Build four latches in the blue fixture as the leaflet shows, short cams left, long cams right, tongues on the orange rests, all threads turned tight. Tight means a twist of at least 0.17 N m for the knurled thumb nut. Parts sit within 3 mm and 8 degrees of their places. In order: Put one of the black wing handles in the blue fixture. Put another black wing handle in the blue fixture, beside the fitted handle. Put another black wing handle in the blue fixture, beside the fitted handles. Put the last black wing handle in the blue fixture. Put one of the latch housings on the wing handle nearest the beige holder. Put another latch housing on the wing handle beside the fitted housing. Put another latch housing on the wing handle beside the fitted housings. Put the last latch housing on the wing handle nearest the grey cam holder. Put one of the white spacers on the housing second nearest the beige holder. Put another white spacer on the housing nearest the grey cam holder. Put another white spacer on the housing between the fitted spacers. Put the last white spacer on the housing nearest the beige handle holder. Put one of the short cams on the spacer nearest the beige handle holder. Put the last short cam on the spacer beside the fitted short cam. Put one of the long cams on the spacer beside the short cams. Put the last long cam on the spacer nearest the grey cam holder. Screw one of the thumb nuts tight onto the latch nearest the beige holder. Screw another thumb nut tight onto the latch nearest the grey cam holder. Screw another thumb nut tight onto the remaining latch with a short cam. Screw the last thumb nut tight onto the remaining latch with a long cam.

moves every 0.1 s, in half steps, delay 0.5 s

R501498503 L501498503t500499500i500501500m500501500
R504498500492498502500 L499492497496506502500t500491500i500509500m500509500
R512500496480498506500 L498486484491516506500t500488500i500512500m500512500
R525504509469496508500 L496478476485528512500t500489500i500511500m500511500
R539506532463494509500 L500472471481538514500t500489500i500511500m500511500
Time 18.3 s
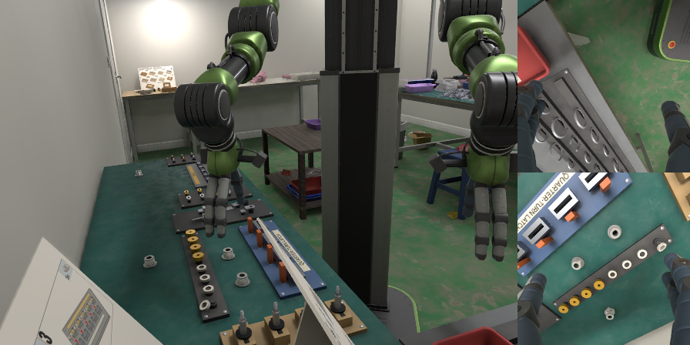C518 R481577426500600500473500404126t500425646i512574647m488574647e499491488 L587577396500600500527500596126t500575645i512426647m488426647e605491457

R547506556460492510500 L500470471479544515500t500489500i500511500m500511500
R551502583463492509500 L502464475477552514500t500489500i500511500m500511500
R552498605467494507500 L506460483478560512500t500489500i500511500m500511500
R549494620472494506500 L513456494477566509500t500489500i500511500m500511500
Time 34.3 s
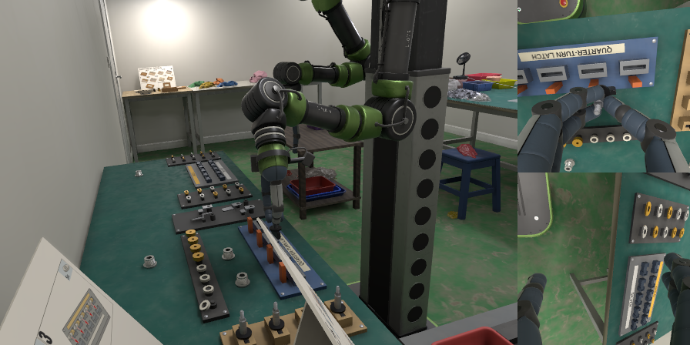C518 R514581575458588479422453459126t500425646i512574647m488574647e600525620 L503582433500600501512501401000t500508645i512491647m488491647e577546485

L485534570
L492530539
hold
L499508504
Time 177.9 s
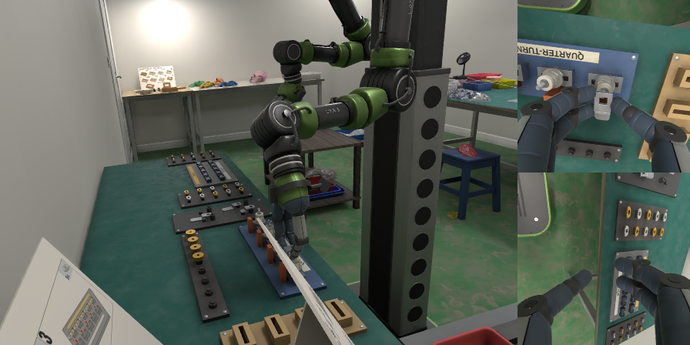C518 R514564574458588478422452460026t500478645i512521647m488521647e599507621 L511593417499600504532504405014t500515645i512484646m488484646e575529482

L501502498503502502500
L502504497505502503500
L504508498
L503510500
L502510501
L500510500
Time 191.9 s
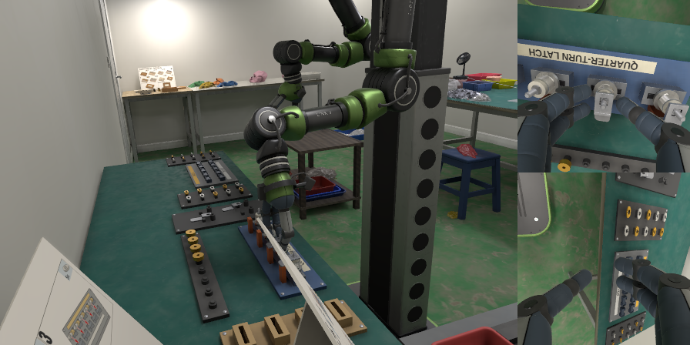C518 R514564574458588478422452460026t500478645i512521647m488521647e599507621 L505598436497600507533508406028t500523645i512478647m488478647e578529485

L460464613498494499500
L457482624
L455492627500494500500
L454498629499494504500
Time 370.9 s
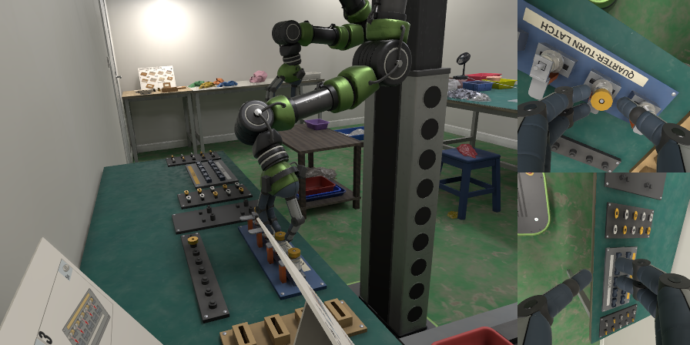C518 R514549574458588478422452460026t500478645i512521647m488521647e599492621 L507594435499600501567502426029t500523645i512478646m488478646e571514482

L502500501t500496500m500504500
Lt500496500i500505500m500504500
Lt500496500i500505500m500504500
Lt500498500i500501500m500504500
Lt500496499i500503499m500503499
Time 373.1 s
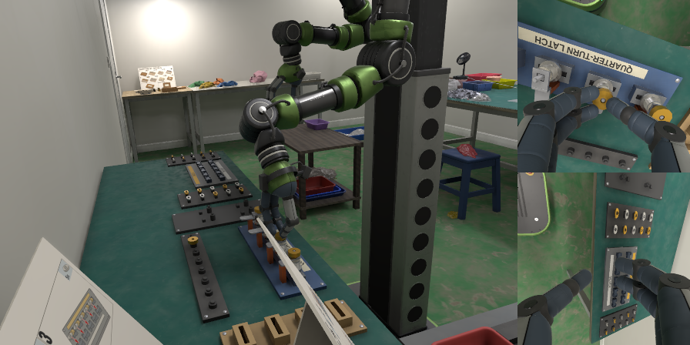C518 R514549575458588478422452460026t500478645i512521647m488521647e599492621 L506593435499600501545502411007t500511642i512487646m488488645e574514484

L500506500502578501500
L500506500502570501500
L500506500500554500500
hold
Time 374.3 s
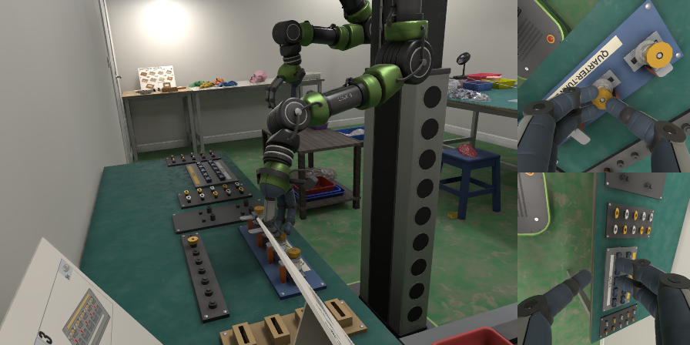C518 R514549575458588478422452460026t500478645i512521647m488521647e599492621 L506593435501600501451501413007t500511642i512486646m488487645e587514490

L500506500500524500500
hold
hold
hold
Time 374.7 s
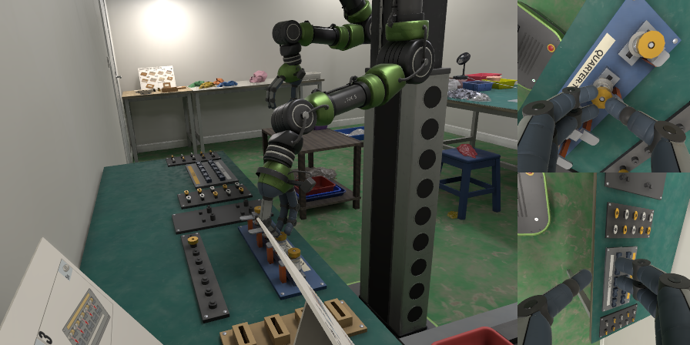C518 R514549575458588478422452460026t500478645i512521647m488521647e599492621 L506593435501600501434502425007t500510642i512485646m488488645e588514491

hold
L500500500500500500500
hold
hold
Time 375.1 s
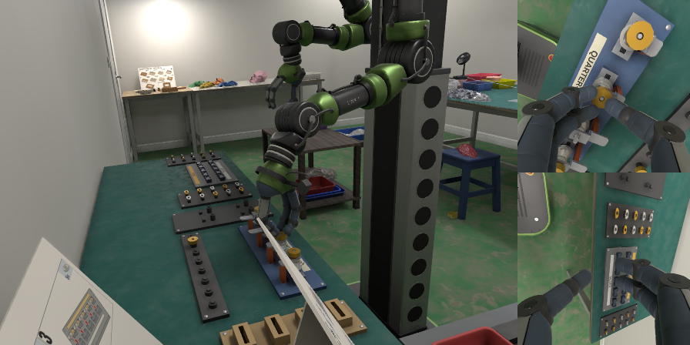C518 R514549575458588478422452460026t500478645i512521647m488521647e599492621 L506593435501600501424501435007t500510642i512485646m488488645e588514491

hold
L500500500500500500500
hold
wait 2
Li500515494
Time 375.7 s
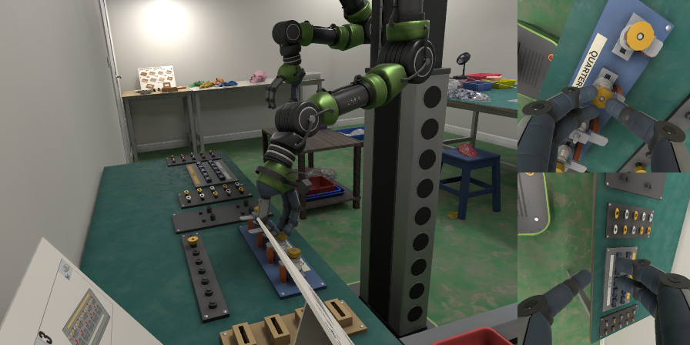C518 R514549575458588478422452460026t500478645i512521647m488521647e599492621 L506593435501600501425501434007t500510642i512485646m488488645e589514491

Lt500495498i500509496m500505497
Lt500507502i500498499m500495500
Lt500514504i500492501m500489502
Lt500516504i500490501m500487502
Li500491501
Lt500504500i500496500m500496500
Lt500501500i500499500
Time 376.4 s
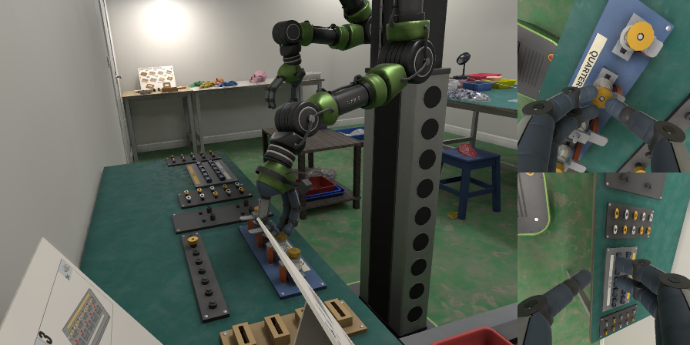C518 R514549575458588478422452460026t500478645i512521647m488521647e599492621 L506593435501600501425501434007t500510642i512485646m488488645e589514491

hold
hold
L502494501
L502478501501504498500
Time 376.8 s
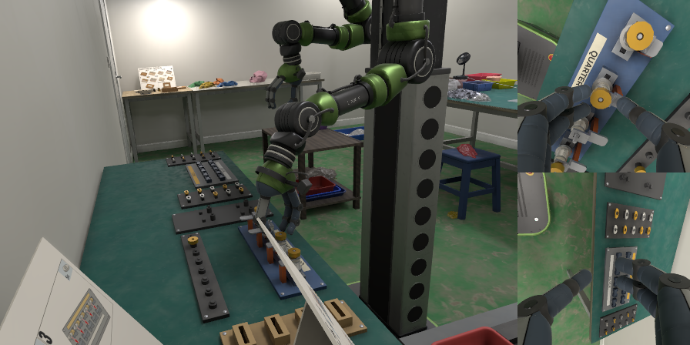C518 R514549575458588478422452460026t500478645i512521647m488521647e599492621 L505593435501600501425501434031t500524646i512477647m488477647e588514491

L499452502
L490418503
L479390510
L459376517
L441380525
L418394533500498500500
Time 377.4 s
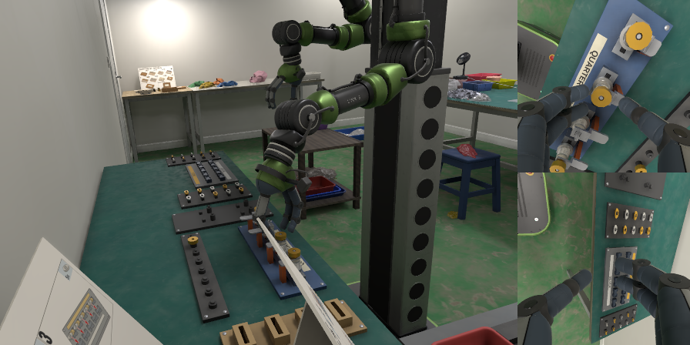C518 R514549575458588478422452460026t500478645i512521647m488521647e599492621 L506591436501600501424502435033t500526646i512475646m488476646e589514492

L402414539500496500500
L386442545500494500500
L378472549501492498500
L378508549503490500500
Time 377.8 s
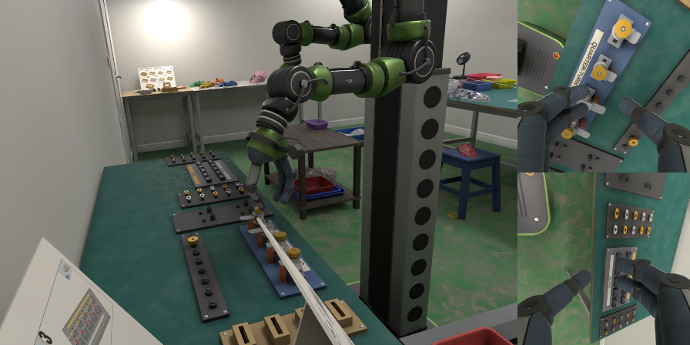C518 R514549575458588478422452460026t500478645i512521647m488521647e599492621 L501573437501600501423502436033t500526646i512476646m488476646e589514492

L384542548502490501500
L398574541500490503500
L413596537499490502500
L432614528
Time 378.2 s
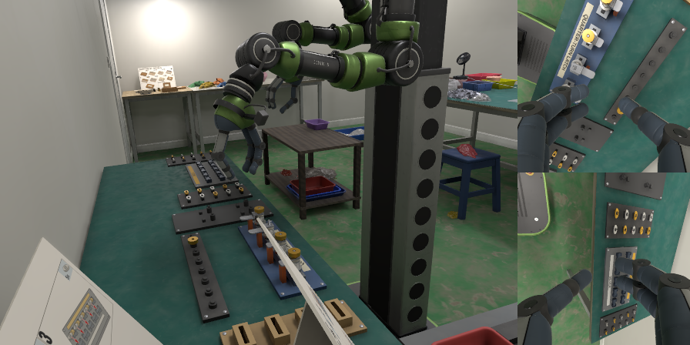C518 R514549575458588478422452460026t500478645i512521647m488521647e599492621 L484560444501600500425501434033t500526646i512476646m488476646e579514486

L448624522499494502500
L465628515
L478620511500496503500
L491596506
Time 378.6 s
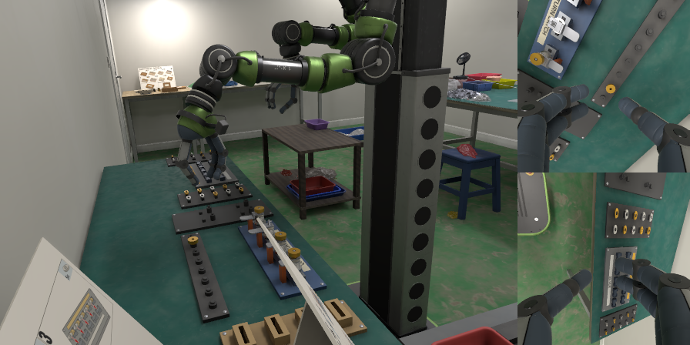C518 R514549575458588478422452460026t500478645i512521647m488521647e599492621 L465567452502600501429502429033t500526646i512476646m488476646e562512483

L498568503
L502538501
hold
hold
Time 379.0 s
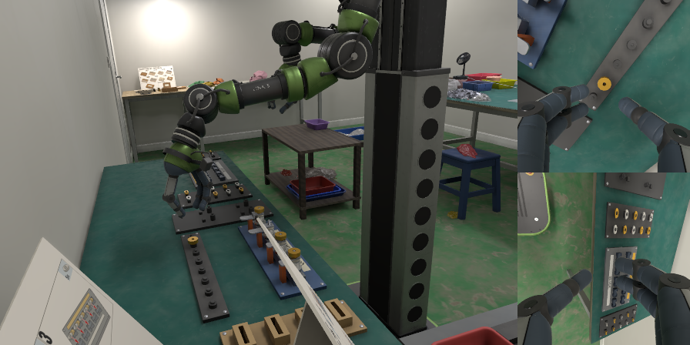C518 R514549575458588478422452460026t500478645i512521647m488521647e599492621 L455588455502600501432502427033t500526646i512476646m488476646e549508482

hold
hold
hold
L503510500t500499500
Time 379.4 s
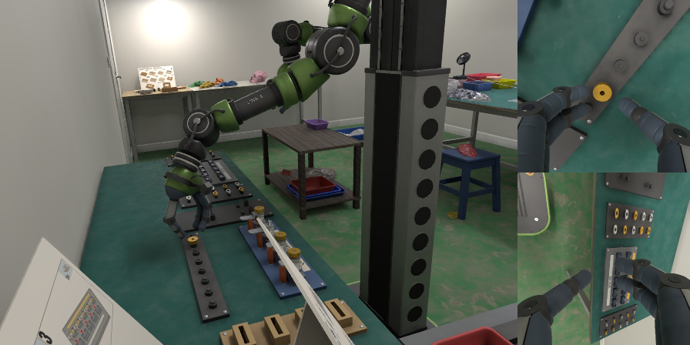C518 R514549575458588478422452460026t500478645i512521647m488521647e599492621 L454599456501600501432502426033t500526646i512476646m488476646e542505481

L503522500t500495498i500504499m500503499
L503528500t500498500i500502500m500501500
L503526500t500494498i500504499m500504499
L503518500t500502501i500499501m500499501
Lt500502501m500500501
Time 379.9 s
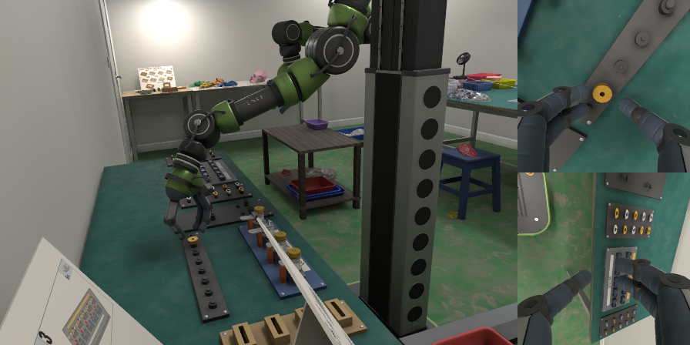C518 R514549575458588478422452460026t500478645i512521647m488521647e599492621 L454600456501600501432502426033t500526646i512476646m488476646e542505481

Li500499501
hold
hold
Lt500495500i500506500m500506500
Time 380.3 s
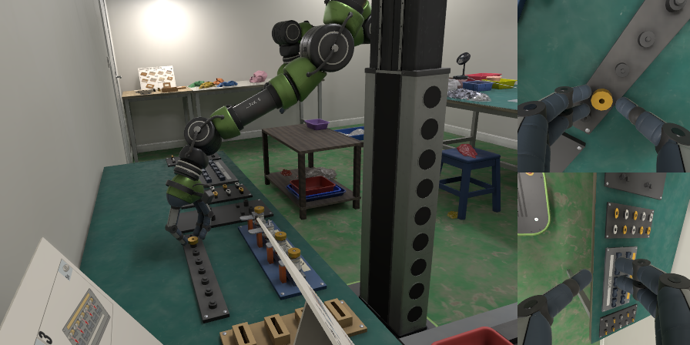C518 R514549575458588478422452460026t500478645i512521647m488521647e599492621 L454604456501600501432502426026t500521644i512478646m488478646e539503480

hold
Lt500495500i500506500m500506500
Lt500495500i500506500m500506500
Lt500497500i500506500m500506500
Lt500498499i500502499m500502499
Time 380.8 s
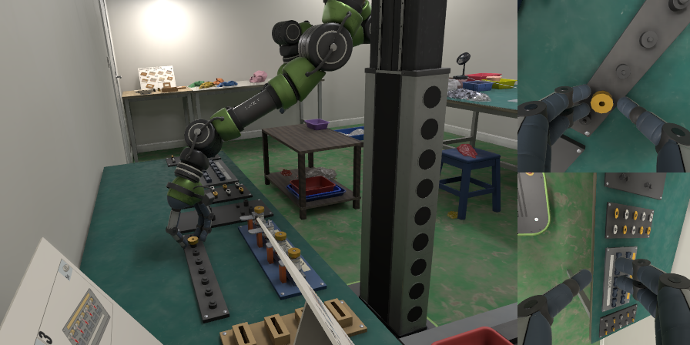C518 R514549575458588478422452460026t500478645i512521647m488521647e599492621 L455605456501600501432502426029t500524646i512477647m488478647e538503480

Lt500495498i500504498m500504498
Lt500491496i500506497m500506497
Lt500490496i500507497m500507497
hold
hold
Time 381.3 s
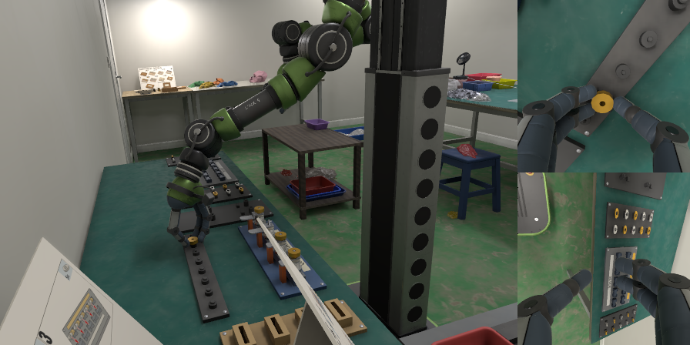C518 R514549575458588478422452460026t500478645i512521647m488521647e599492621 L454605456501600501432502426018t500519646i512484648m488484648e538503480

hold
L503486500
L503462500500496500500
L507432500500478500500
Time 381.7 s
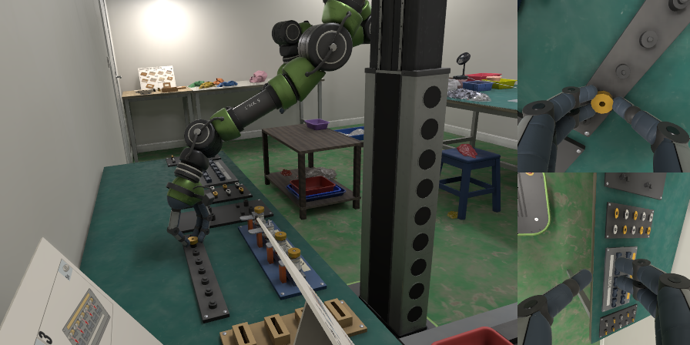C518 R514549575458588478422452460026t500478645i512521647m488521647e599492621 L454605456501600501432502426016t500517645i512484647m488484647e538503480

L517406500500448500500
L526400501500416500500
L533408501500396503500
L536426501500386507500
L537442499500384517500
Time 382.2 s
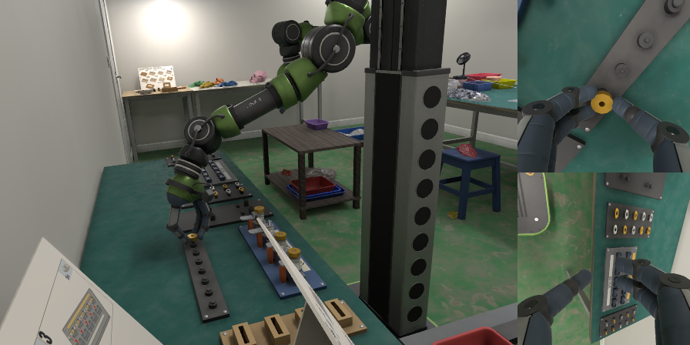C518 R514549575458588478422452460026t500478645i512521647m488521647e599492621 L454602456501600501433502425016t500517645i512484647m488484647e540504480

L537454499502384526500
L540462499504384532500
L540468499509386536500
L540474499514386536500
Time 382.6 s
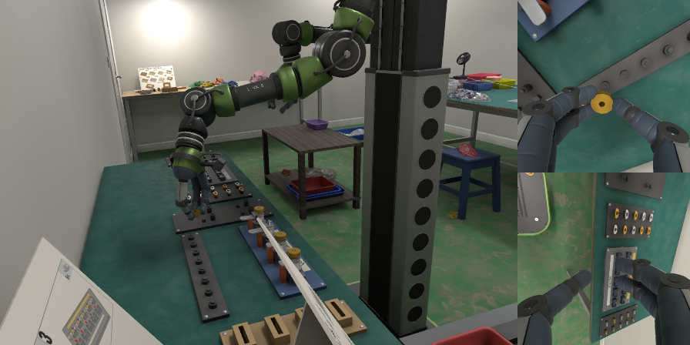C518 R514549575458588478422452460026t500478645i512521647m488521647e599492621 L459585456498600502483501402016t500517645i512484647m488484647e547507483

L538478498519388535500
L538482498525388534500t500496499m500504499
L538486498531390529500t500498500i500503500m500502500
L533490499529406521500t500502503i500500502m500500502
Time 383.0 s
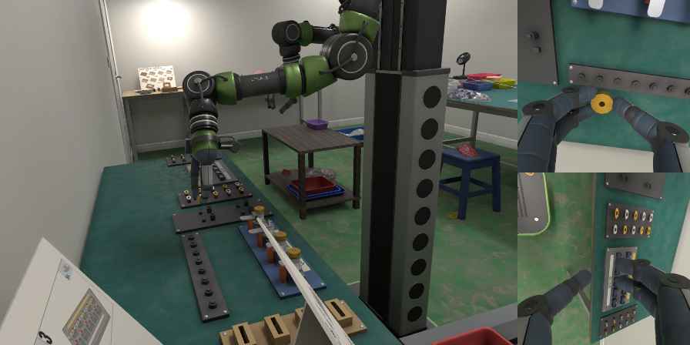C518 R514549575458588478422452460026t500478645i512521647m488521647e599492621 L464578456483598498540505409016t500517645i512484647m488484647e551509484

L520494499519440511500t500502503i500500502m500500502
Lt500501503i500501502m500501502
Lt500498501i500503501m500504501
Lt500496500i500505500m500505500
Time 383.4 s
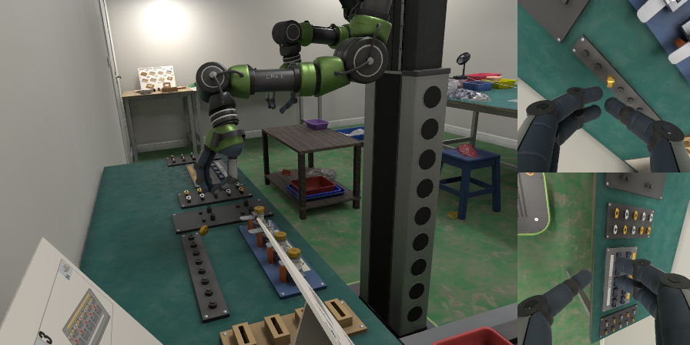C518 R514549575458588478422452460026t500478645i512521647m488521647e599492621 L470574455465593492584528454002t500510642i512491644m488491644e559511484

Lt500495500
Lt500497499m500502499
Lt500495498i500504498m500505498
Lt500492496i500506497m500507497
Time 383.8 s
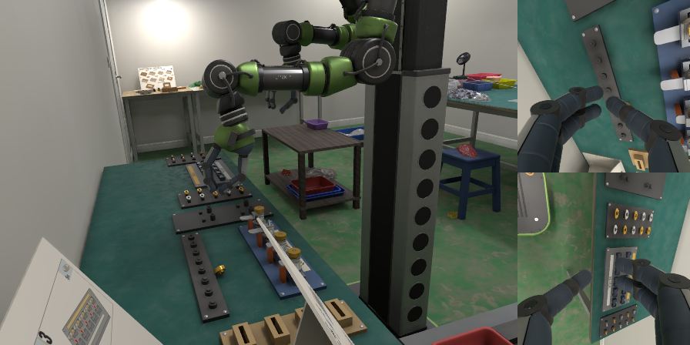C518 R514549574458588478422452460026t500478645i512521647m488521647e599492621 L473574455462592489592537488003t500511645i512491647m488491647e562512483

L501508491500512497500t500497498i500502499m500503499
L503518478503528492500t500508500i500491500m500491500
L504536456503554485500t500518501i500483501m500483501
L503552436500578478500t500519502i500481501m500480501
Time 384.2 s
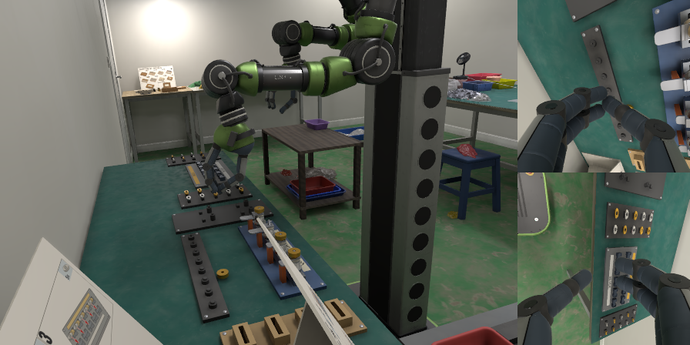C518 R514549575458588478422452460026t500478645i512521647m488521647e599492621 L473574455462592489592537488000t500506645i512495646m488496646e562512483

L502564423498596474500t500513501
L503568419495604472500
L506570419490606473500
L505570420484606474500
L506566426482602477500
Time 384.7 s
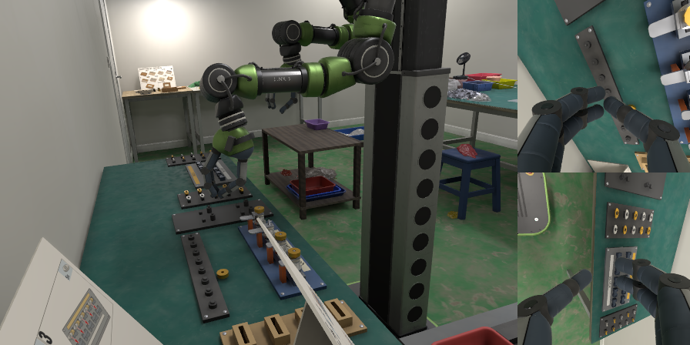C518 R514549575458588478422452460026t500478645i512521647m488521647e599492621 L473576452464593495591534476005t500512644i512490646m488490646e560512482

L505562430479596481500
L505550445482578487500
L503536461485556494500
L503520478490534498500
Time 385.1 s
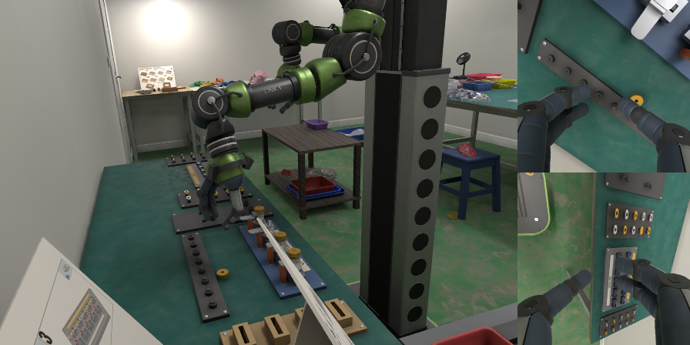C518 R514549574458588478422452460026t500478645i512521647m488521647e599492621 L474588439481598510566520428031t500525645i512477647m488476647e551508476

hold
hold
hold
hold
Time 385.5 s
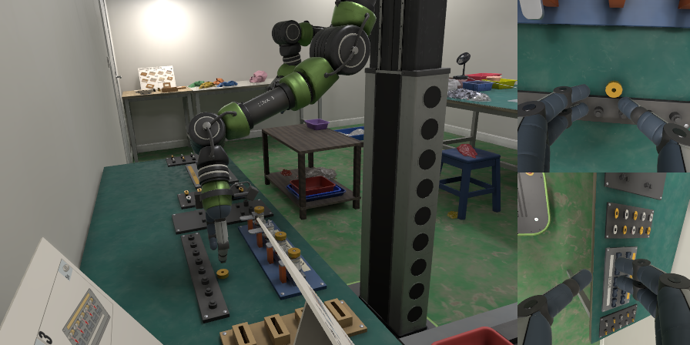C518 R514549574458588478422452460026t500478645i512521647m488521647e599492621 L475599427498600506519506402032t500525645i512476647m488476647e544505471

hold
L499508504
L498518506
L498526506
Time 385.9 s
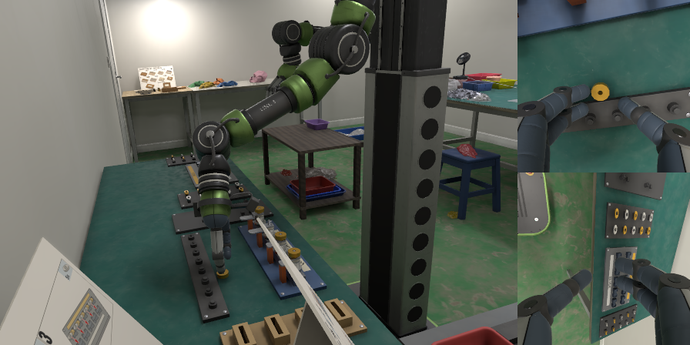C518 R514549574458588478422452460026t500478645i512521647m488521647e599492621 L475602424500600502504502400032t500525645i512476647m488476647e544504471

L500530503
L502528501
L502524501
hold
hold
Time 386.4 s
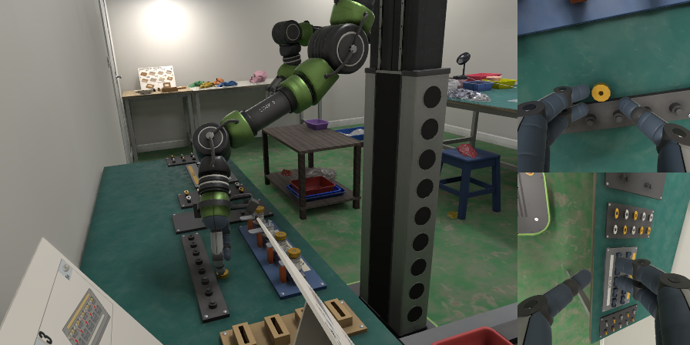C518 R514549574458588478422452460026t500478645i512521647m488521647e599492621 L475603424500600502504502400032t500525645i512476647m488476647e543504471

hold
hold
Lt500496500i500504500m500505500
Li500505500
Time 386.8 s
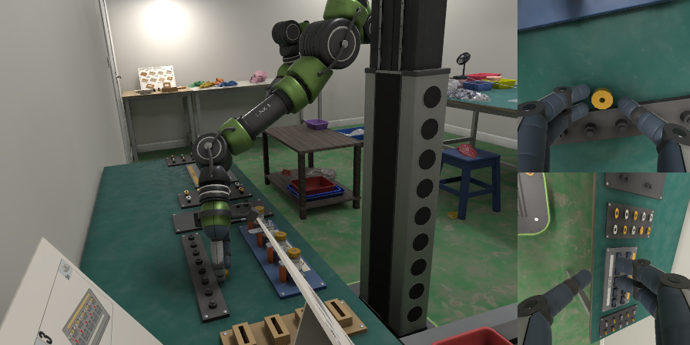C518 R514549574458588478422452460026t500478645i512521647m488521647e599492621 L475608425500600502504502400032t500525645i512476647m488476647e538501469

Lt500495500i500505500m500505500
Lt500495500i500505500m500505500
Lt500495500i500505500m500505500
Lt500495500i500505500m500505500
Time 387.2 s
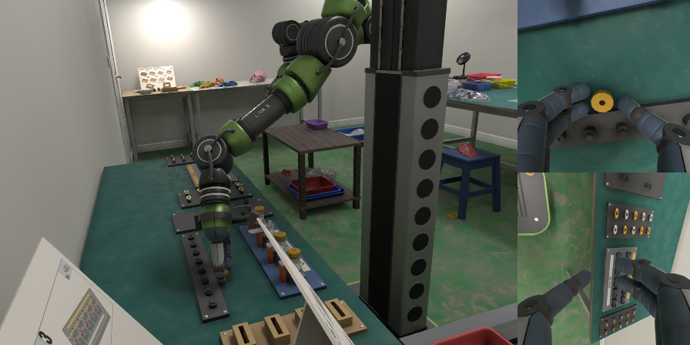C518 R514549574458588478422452460026t500478645i512521647m488521647e599492621 L475609425500600502504502400031t500525645i512476647m488476647e537500468

Lt500501500i500500499m500506500
Lt500499499i500502499m500501499
L503500500t500495498i500505498m500503498
Lt500491497i500507498m500504498
